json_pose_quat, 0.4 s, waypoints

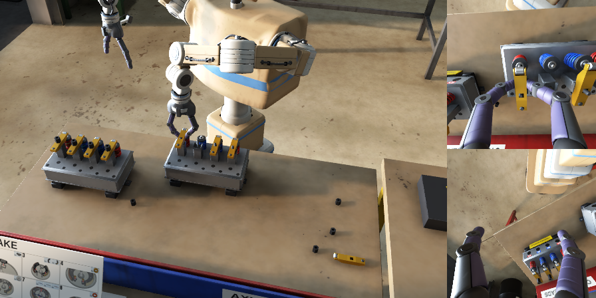R 325 -307 298, 0 0 -100, 0 100 0, 126, tips 0 -74 146, 0 74 147. L 349 70 169, 2 0 -100, -53 85 -1, 13, tips 0 14 145, 0 -16 146. Base. Camera 1050 946 1142, -52 -51 -68, -70 71 1
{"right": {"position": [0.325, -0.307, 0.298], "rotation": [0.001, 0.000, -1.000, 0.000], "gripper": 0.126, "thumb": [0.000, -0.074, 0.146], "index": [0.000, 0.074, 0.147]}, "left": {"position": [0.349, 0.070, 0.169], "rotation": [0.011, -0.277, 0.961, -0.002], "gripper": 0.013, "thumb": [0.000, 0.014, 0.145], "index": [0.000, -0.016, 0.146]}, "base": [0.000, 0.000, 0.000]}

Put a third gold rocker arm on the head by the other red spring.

{"right": {"position": [0.324, -0.307, 0.298]}, "left": {"position": [0.349, 0.070, 0.161], "rotation": [0.012, -0.277, 0.961, -0.002], "gripper": 0.000, "thumb": [0.000, -0.007, 0.134], "index": [0.000, 0.018, 0.128]}}
